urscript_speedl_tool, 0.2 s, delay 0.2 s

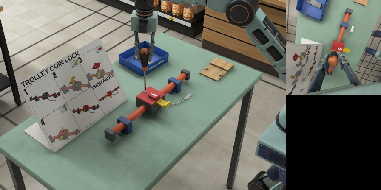R 1 903 1368, 0 100 0, 99 0 -14, 31. Base. Camera 2025, 0 63 78, 100 1 0

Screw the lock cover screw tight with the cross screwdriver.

speedl(in_tool([-0.006, -0.003, 0.000, 0.00, 0.00, -2.12]), a=5)
rq_move(216)
set_base([0.000, 0.000, 0.00])
